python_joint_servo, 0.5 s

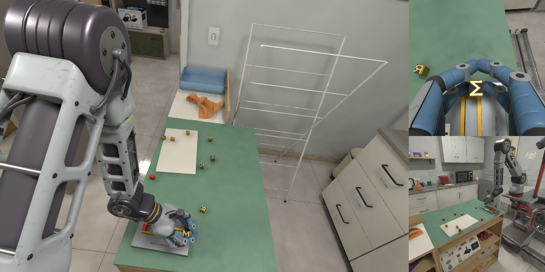R joints 4 44 143 80 -45 101, 541 -200 68, -1 -70 -71, -100 3 -1, 0, tips 18 -4 146, 18 7 146, -18 14 146, -18 -16 146. Torso joints 505. Base. Camera 298 -204 730, 74 0 -68, 9 -99 10
arm.servo_j([0.073, 0.760, 2.499, 1.402, -0.794, 1.754])
arm.gripper.move(0.000)
arm.move_thumb(0.018, -0.004, 0.146)
arm.move_index(0.018, 0.007, 0.146)
arm.move_middle(-0.018, 0.014, 0.146)
arm.move_ring(-0.018, -0.016, 0.146)
torso.move(0.505)
base.move(0.000, 0.000, 0.000)

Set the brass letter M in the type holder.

arm.servo_j([0.195, 0.828, 2.439, 1.286, -0.809, 1.760])
arm.move_thumb(0.018, 0.008, 0.140)
arm.move_index(0.018, -0.011, 0.136)
arm.move_middle(-0.018, -0.004, 0.138)
arm.move_ring(-0.018, 0.002, 0.139)
